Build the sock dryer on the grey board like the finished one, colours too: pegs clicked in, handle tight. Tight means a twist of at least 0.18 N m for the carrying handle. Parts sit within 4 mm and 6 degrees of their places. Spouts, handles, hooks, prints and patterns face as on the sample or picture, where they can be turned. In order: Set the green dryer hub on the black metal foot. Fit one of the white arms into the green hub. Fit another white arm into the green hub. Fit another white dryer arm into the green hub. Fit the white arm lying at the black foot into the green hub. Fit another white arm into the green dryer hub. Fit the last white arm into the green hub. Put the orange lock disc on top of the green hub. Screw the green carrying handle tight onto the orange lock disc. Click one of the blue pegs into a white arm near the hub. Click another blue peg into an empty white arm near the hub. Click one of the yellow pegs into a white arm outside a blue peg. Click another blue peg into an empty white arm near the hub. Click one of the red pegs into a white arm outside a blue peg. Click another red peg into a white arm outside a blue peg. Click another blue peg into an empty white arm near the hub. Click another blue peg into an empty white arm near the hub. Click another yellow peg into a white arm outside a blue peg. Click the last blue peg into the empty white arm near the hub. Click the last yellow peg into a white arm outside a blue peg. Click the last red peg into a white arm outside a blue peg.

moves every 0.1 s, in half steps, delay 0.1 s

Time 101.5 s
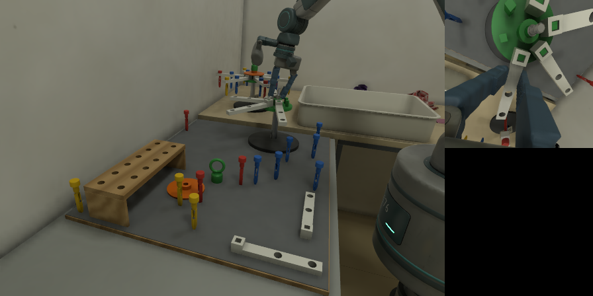C524 R546569503484599500402484508021e605454438

hold
R502496496500500500510
R502496496500500500508
hold
R502498499
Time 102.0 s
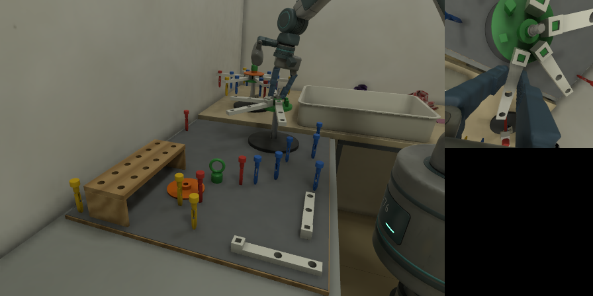C524 R547569503484599500402484508028e605454438

R499486498
R498464497
R496446481503496501500
R493440456503490501500
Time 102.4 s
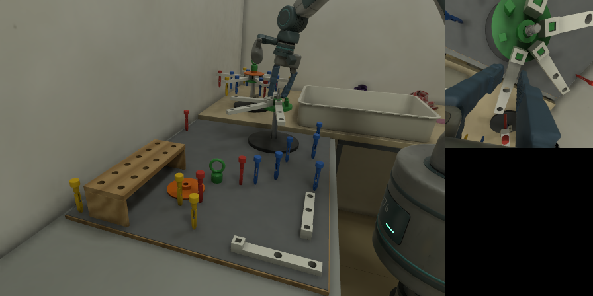C524 R546564503484599500402484508029e606452435

R490442423500482500500
R487450399499476498500
R484468385499474498500
R482492378500472500500
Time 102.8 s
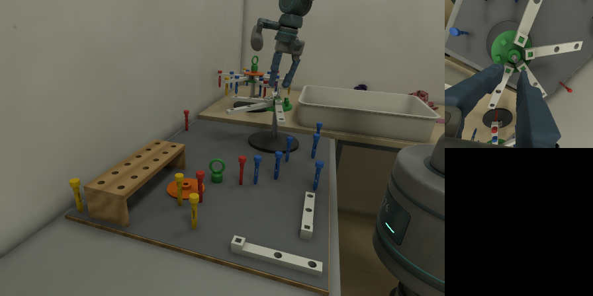C524 R543553485485599499401484493029e610444422

R484510377498470501500
R484518377497470499500
R482522378497472499500
R482524378500472500500
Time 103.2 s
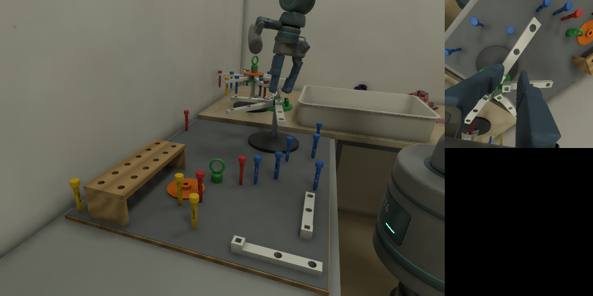C524 R539556459486599496405485472029e612441411

R484524377500470500500
R484526377498470501500
R483528380497472499500
R483530380497472499500
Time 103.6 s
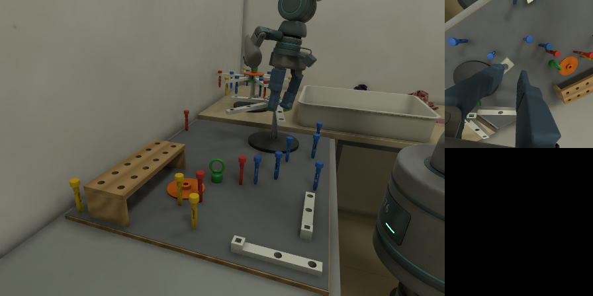C524 R535562433487599493414485452029e610440403

R485534379498472501500
R484538382498472501500
R484538382498472501500
R483538383498472501500
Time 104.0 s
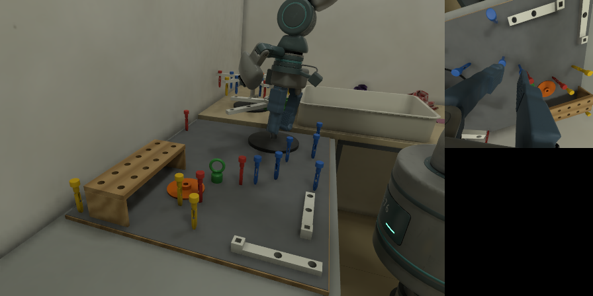C524 R532570407489599491426486435029e605441396

R484540382498472501500
R483540383498472501500
R484538385497472499500
R484538385497472499500
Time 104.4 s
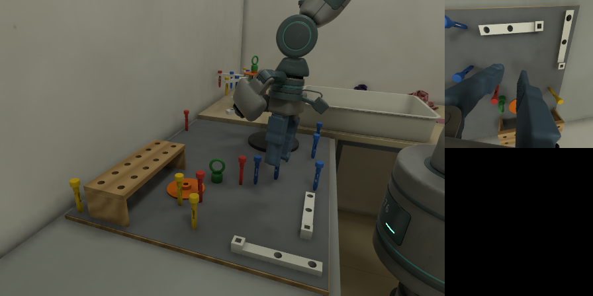C524 R528578382492599489441486420029e596444388

R484538385498472501500
R484538385498474501500
R486538397498476501500
R487536415498480501500
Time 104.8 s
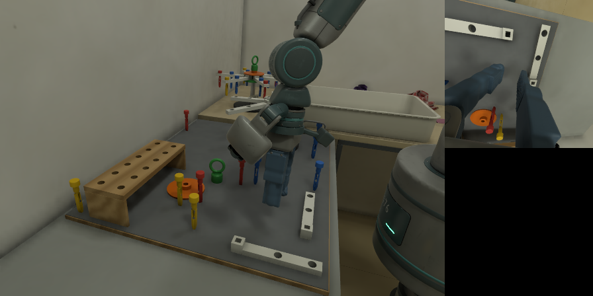C524 R524587357495599488458487410029e586451376

R490532439498484501500
R494530462498490501500
R499522482
R500510496
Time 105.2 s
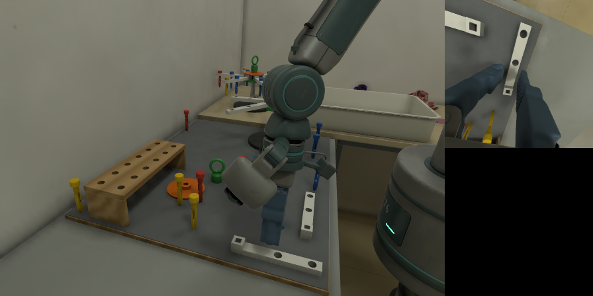C524 R523594345496599488468487406029e581455370

hold
hold
hold
hold
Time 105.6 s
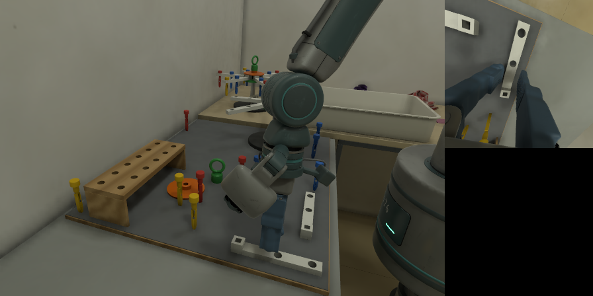C524 R522595345496599487468487406029e581456371

hold
R502496503
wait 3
R497506502
R492518502498498501500
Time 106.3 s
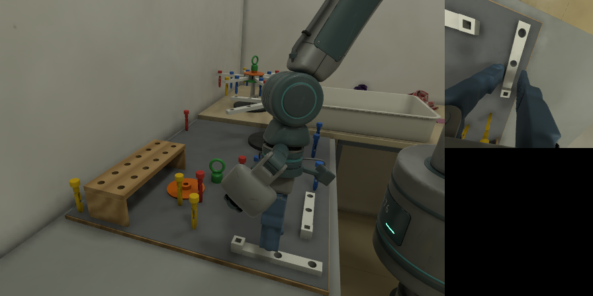C524 R522596345495599487468486406029e580456371

R494534501
R501540502
R504532502500500500500
R504518502
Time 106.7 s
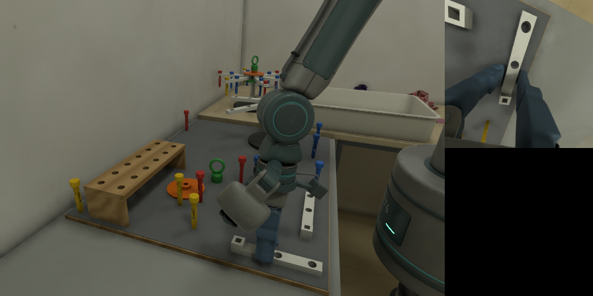C524 R521604345496599487469486406029e575461370

R504506502
hold
R503500501
hold
R503500501500500500481
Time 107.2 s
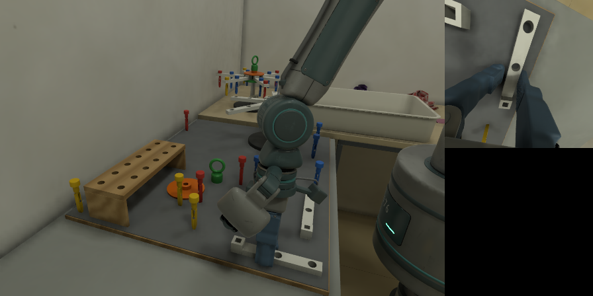C524 R521604346496599487469486406028e574461369

hold
hold
hold
hold
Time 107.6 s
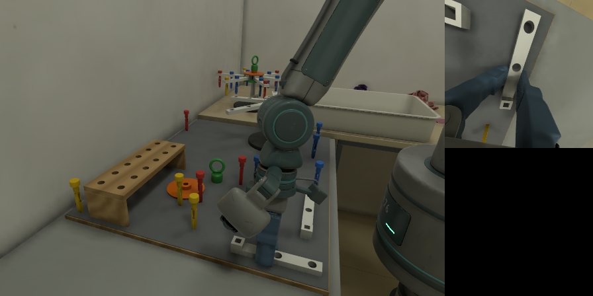C524 R521605346496599487469486406021e574461369

hold
R505480509
R508462518500502500500
R517452541500504500500
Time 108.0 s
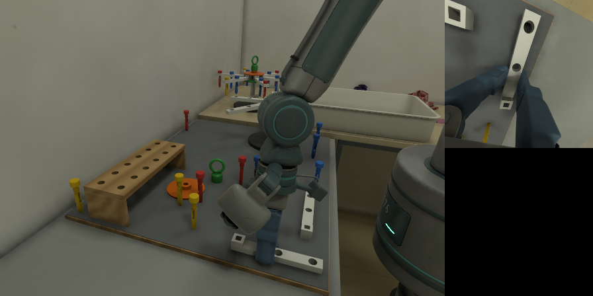C524 R522601347495599487468486406021e577458371

R524450565500504500500
R530450587500506500500
R534452598500508500500
R536454602502508499500
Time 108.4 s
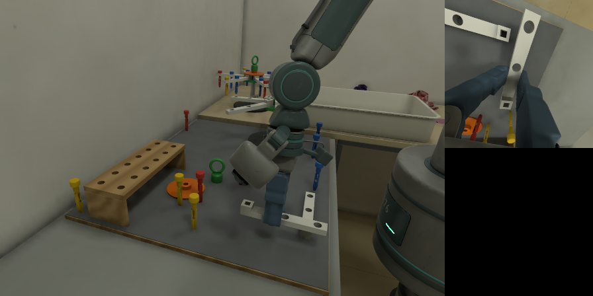C524 R527591364494599486464485408021e587450381

R537452603502508499500
R537452603501506497500
R537452603502506499500
R537452603502508499500
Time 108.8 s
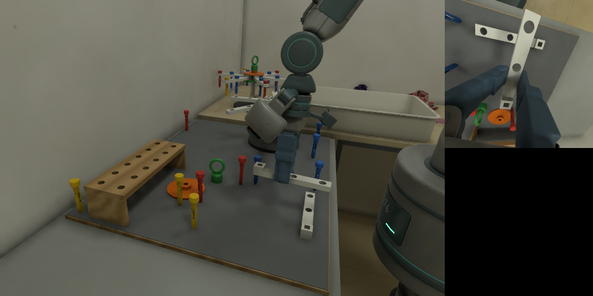C524 R535581387494599486459485410021e599443392

R537452603502508499500
R537452603502508499500
R537454603503508498500
R535456604503508498500
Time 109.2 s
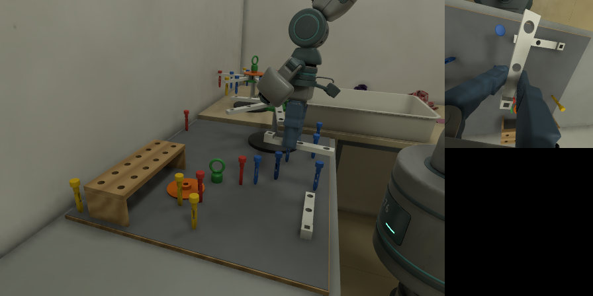C524 R543571409493599487454485413021e611439398

R535460604502508499500
R537466608502508499500
R538470610502508499500
R538476610502506499500
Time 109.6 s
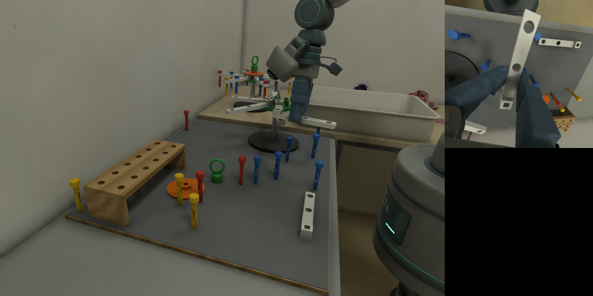C524 R551563432492599487448485416021e618438403

R537480611503508498500
R538482610503508498500
R536482606502508499500
R533488592502506499500
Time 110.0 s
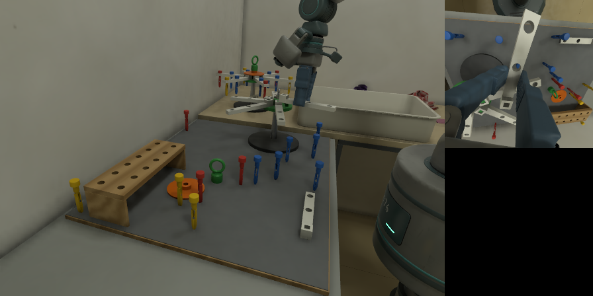C524 R559559456491599487444485419021e619439411

R527496574503506498500
R518506550
R509514527502502499500
R504510511
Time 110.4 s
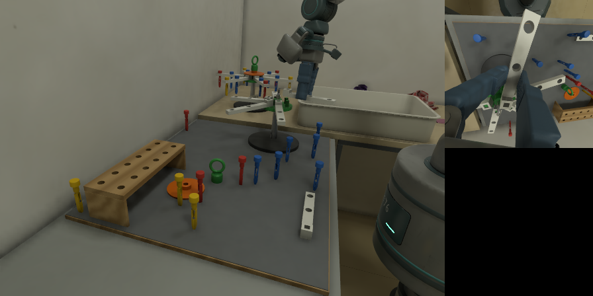C524 R563561468492599488441486420021e617441417

hold
hold
hold
hold
hold
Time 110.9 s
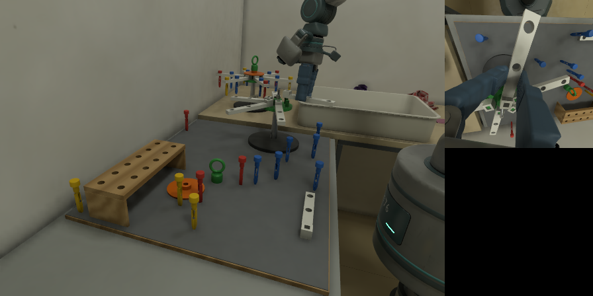C524 R563561469492599489441486420021e617441417

R501498497
R501498495
hold
hold
hold
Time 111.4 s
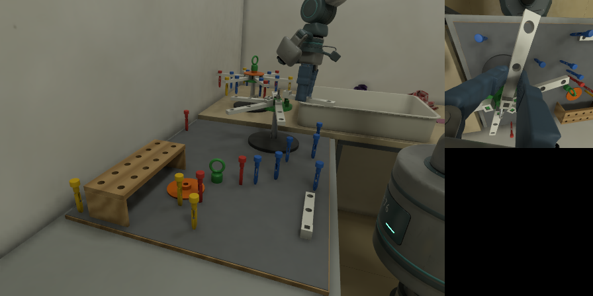C524 R563561468492599489441486420021e617441417

R504500500498500501500
R509502499
R509504499497500499500
R503504498
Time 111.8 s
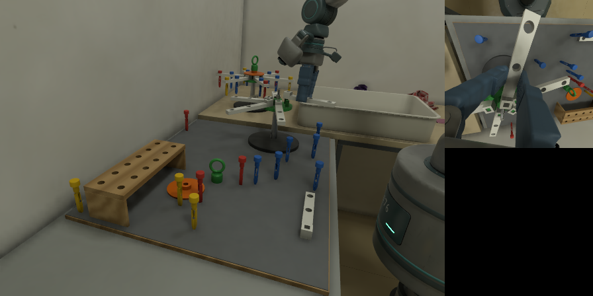C524 R564562468492599487441485421021e617441418

R501506497
R501510497
R502518496
R502524499
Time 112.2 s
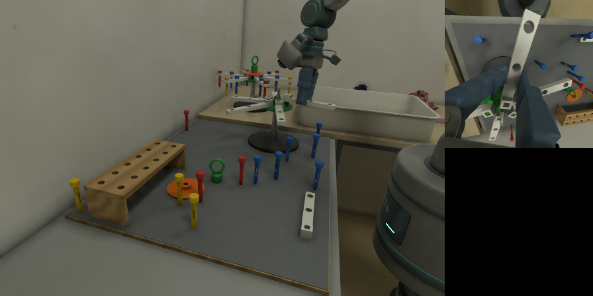C524 R564565468492599487441485421021e616442420

R502520499
R502514499
hold
R501500497
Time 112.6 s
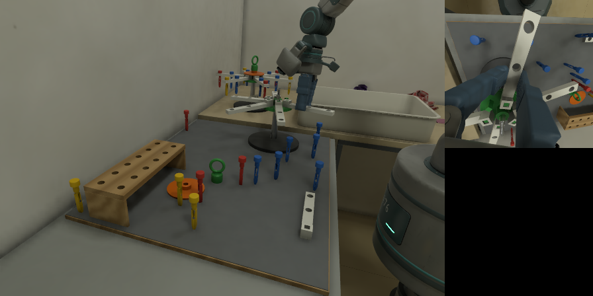C524 R564569468492599487441485421021e615443421

hold
hold
R502498499500500500510
R502498499500500500508
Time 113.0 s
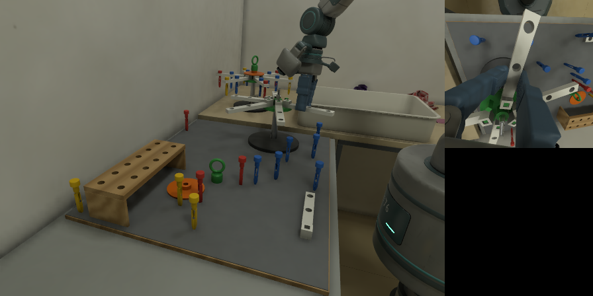C524 R564569468492599487441485421024e614443421

hold
R502498496
R502494496
R500476493
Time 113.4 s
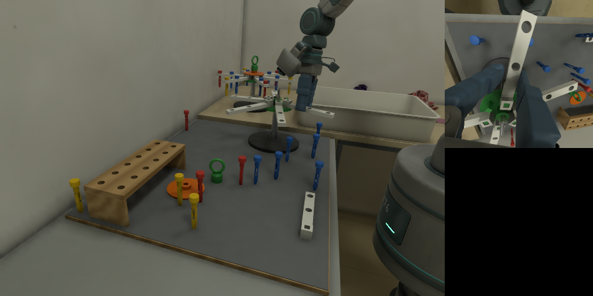C524 R564569468492599487441485421029e615443421

R497462483501494502500
R494466455501476502500
R494484422500456500500
R492502398500442500500
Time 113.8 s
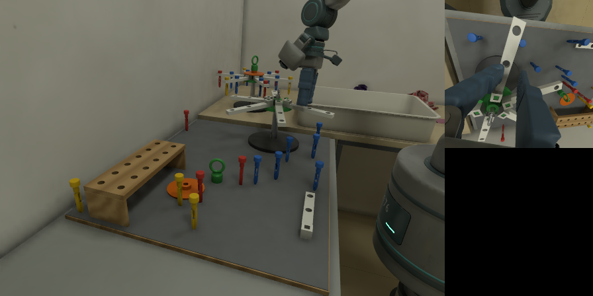C524 R563563459494599486456485412029e617440414

R489516386500436500500
R490526383500434500500
R491534385498434501500
R491536385498434501500
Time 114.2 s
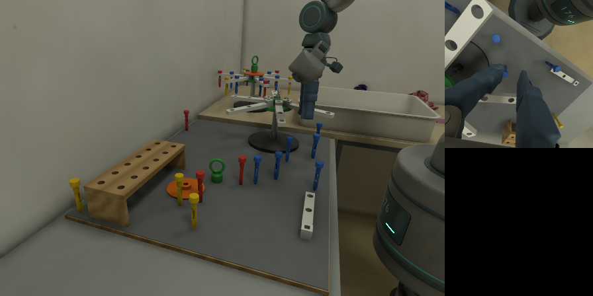C524 R560569435501599486503486401029e616439406

R490538388498434501500
R490538388498434501500
R490538388498434501500
R490538388498434501500
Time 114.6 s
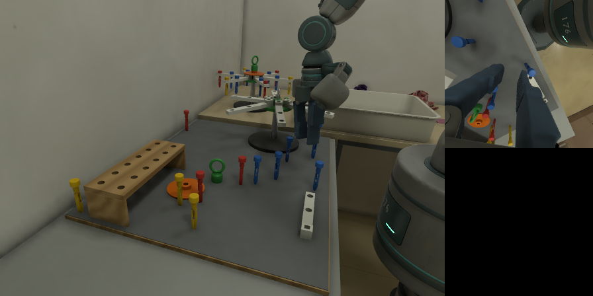C524 R557578411508599489550486415029e609440399

R490540388498436501500
R489540390497438502500
R490542395497440502500
R492538410498448501500
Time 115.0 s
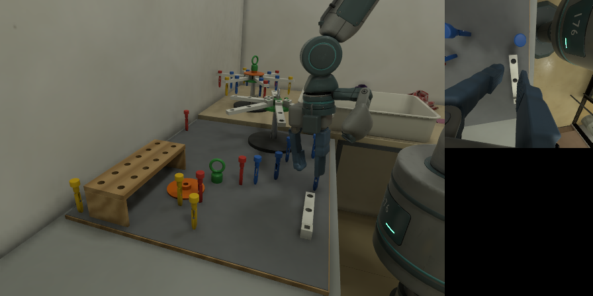C524 R555587387512599493584486447029e599443390

R493534428498458501500
R494532455497472502500
R498530476496486500500
R499518491497494499500
